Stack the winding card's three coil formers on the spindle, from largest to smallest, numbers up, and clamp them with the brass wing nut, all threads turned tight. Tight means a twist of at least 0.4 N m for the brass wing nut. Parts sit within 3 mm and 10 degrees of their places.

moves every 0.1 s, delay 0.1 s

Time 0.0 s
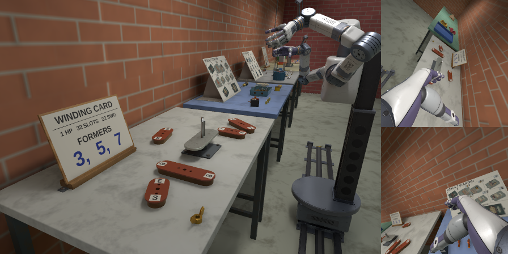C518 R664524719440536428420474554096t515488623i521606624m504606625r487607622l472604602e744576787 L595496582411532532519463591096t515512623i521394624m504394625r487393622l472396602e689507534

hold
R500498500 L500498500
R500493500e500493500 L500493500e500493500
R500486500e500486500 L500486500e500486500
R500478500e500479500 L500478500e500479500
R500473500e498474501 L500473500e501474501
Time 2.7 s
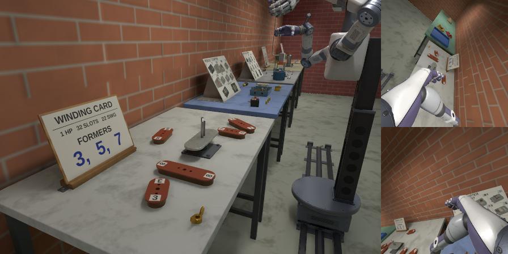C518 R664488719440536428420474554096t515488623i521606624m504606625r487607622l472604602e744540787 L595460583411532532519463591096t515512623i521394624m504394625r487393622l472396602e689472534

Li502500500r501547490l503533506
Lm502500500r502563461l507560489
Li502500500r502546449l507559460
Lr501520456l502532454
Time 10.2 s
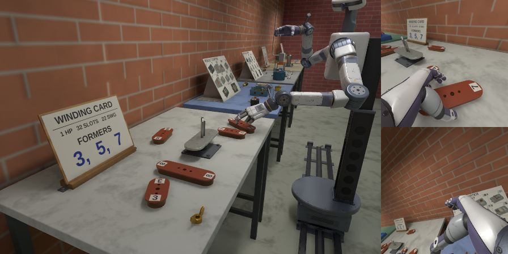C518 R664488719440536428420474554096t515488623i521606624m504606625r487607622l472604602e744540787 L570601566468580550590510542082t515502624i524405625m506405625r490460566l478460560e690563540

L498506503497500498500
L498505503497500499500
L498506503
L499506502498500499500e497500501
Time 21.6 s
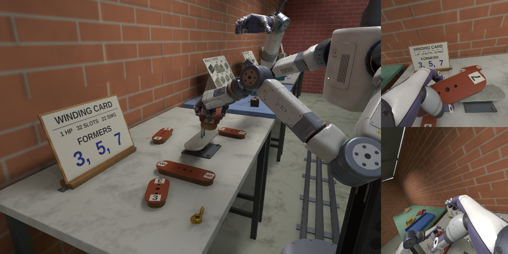C518 R560488510474536410405474518096t515488623i521606624m504606625r487607622l472604602e607540604 L516560459494586551598515487050t515486624i523420625m506421625r490457556l478458551e593566380

L497501520500504500500
L494503535500507501500
L492504544500509501500
L491505553500512501500
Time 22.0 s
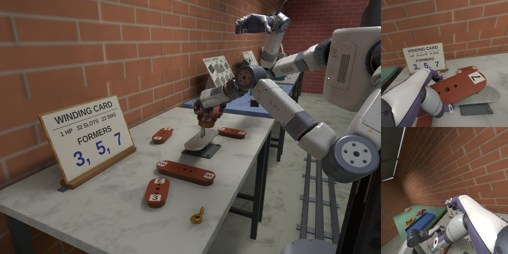C518 R560488510474536410405474518096t515488623i521606624m504606625r487607622l472604602e607540604 L515561467496586552597516481050t515486624i523420625m506421625r490457556l478458551e590566384

L490505557500513501500
L491505556501512501500
L492506551501511501500
L494509539500509501500
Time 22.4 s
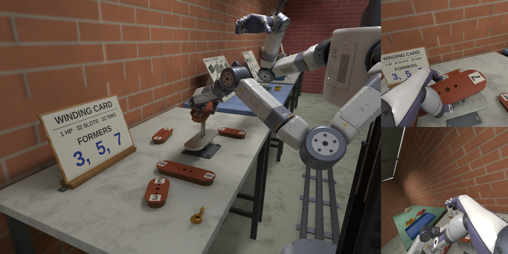C518 R560488510474536410405474518096t515488623i521606624m504606625r487607622l472604602e607540604 L511564488504585552593516466050t515486624i523420625m506421625r490457556l478458551e582566398

L496513526500508501500t501480497i501508499
L498512513
L499507504501502500500
hold
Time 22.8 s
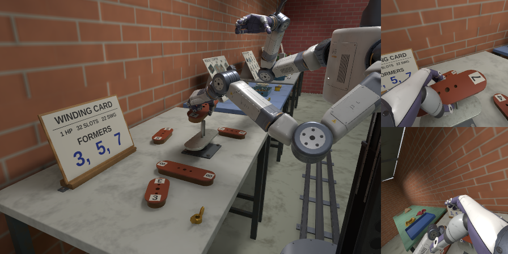C518 R560488510474536410405474518096t515488623i521606624m504606625r487607622l472604602e607540604 L510568498508585551589517457050t515486624i524421625m506421625r490457556l478458551e579565406

hold
hold
L500500500498500500500
L499501500494499499500
L499502501490498498500
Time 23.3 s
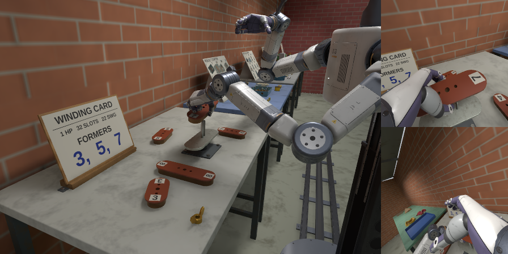C518 R560488510474536410405474518096t515488623i521606624m504606625r487607622l472604602e607540604 L510568498508585551589517457050t515486624i525421625m506421625r490457556l478458551e579566407

L499502501488497497500
L500503502488497497500
L499503501489498497500
L499504501491498498500
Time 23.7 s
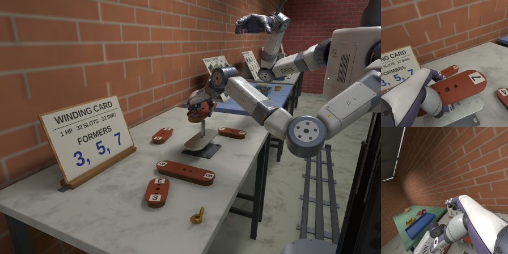C518 R560488510474536410405474518096t515488623i521606624m504606625r487607622l472604602e607540604 L510570497510591539591508458050t515486624i525421625m506421625r490457556l478458551e575562409

L499504500
L500505500498500499500
L500505500
L501505500
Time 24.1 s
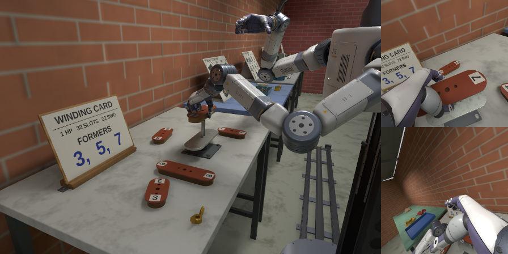C518 R560488510474536410405474518096t515488623i521606624m504606625r487607622l472604602e607540604 L509572497511594532591503459050t515486624i525420625m506421625r490457556l478458551e574560412

L500505500
L500505500
L500505500
L501506500
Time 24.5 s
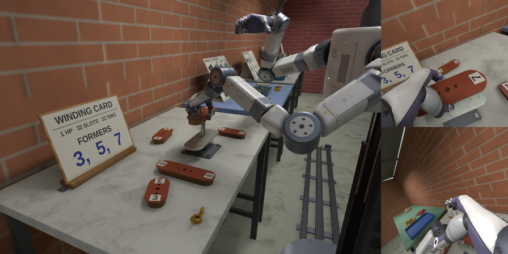C518 R560488510474536410405474518096t515488623i521606624m504606625r487607622l472604602e607540604 L510574497512594532591502459050t515486624i525420625m506421625r490457556l478458551e574560412

L500506500
L500506500
L500505500t503479497i499508499
L501505500
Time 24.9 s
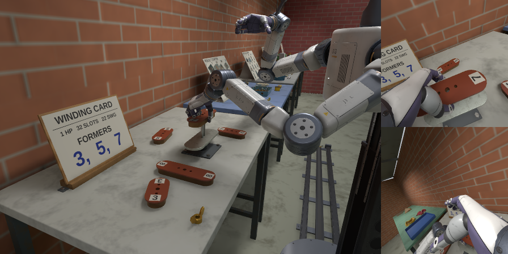C518 R560488510474536410405474518096t515488623i521606624m504606625r487607622l472604602e607540604 L509576497512594532591503459050t515486624i525420625m506421625r490457556l478458551e575561411

L500505500
L500504500
L500502500
hold
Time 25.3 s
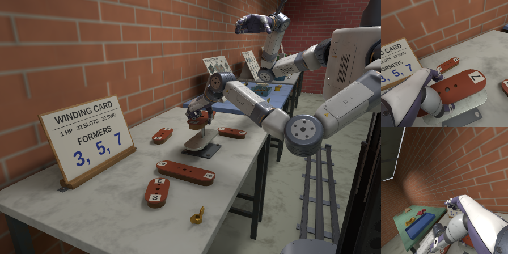C518 R560488510474536410405474518096t515488623i521606624m504606625r487607622l472604602e607540604 L510578497512594532591502459050t516486624i524420625m506421625r490457556l478458551e575562411

hold
L500504500
L500509500
L500515500t501480497
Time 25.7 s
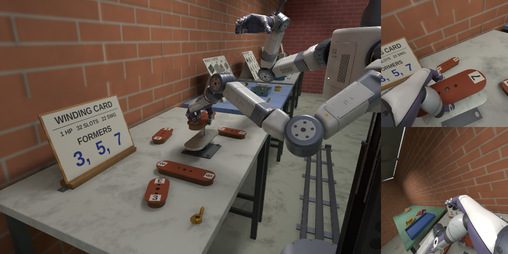C518 R560488510474536410405474518096t515488623i521606624m504606625r487607622l472604602e607540604 L510579498512594532591502459050t516486624i524420625m506421625r490457556l478458551e576562411

L500518500
L500522500
L500523500
L500521499
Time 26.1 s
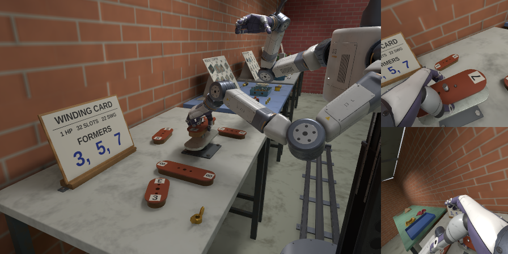C518 R560488510474536410405474518096t515488623i521606624m504606625r487607622l472604602e607540604 L510587498512594532591502459050t516486624i524420625m506421625r490457556l478458551e578565411

L500517500
L500511500
L501509500t500485498i500506500m499507499
Lt500495500i500502500m500503500
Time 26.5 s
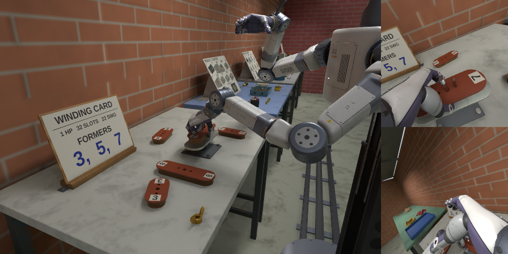C518 R560488510474536410405474518096t515488623i521606624m504606625r487607622l472604602e607540604 L510593497512594532591502459050t516486624i524420625m506421625r490457556l478458551e580568411

Lt500501500i500499500m500499500
Lt500503500i500497500m500497500
Lt500505500i500495500m500495500
Lt500516500i500484500m500482500r500502504l500501504
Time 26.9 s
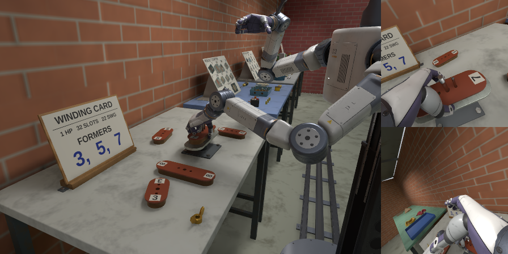C518 R560488510474536410405474518096t515488623i521606624m504606625r487607622l472604602e607540604 L510594497512594532591503459056t515489624i524417625m506419625r490457556l478458551e580568411

Lt500517499i500483499m500480499r500501504l500501503
Lt500511500i500490500m500482499r500502507l501502506
Lt500502500i500499500m500496500l500500503
Lt500498500i500503500m500503500r500500504l500500503
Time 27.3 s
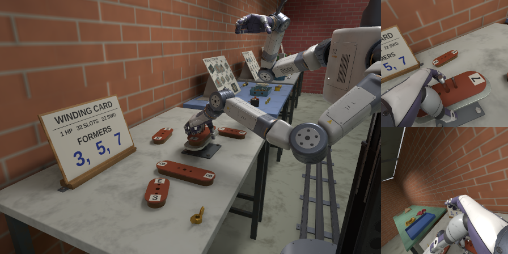C518 R560488510474536410405474518096t515488623i521606624m504606625r487607622l472604602e607540604 L510594497512594532591503459090t515505624i524401625m506399625r490459561l478460556e580568411

Lm500506501r500500502l500500502
Lt500499500m500504500r500500502
Lr500500502
Lr500500502l501500501
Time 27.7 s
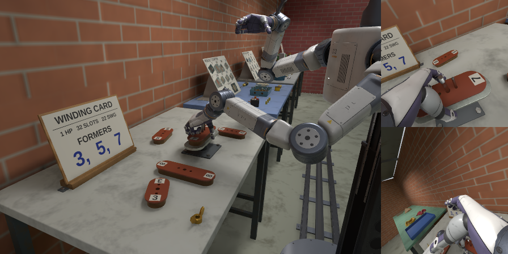C518 R560488510474536410405474518096t515488623i521606624m504606625r487607622l472604602e607540604 L510594497512594532591502459083t515502624i524404625m506404625r490459565l478460558e580568411

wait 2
Ll500501501
Ri501500500r500492501l500499501
Ri502500500m501500500r500462496l502480507
Rm502500500r502437471l505448499
Ri502500500m502500500r502445450l507437472
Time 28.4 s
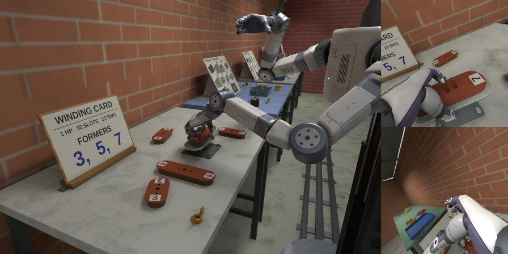C518 R560488510474536410405474518096t515488623i522605624m504606625r487595623l472600605e607540604 L510594497512594532591502459083t515502624i524404625m506405625r490460566l479461560e580568411

Rr502471451l505457452
Rr501494471
Rl500500480
Rr501501497
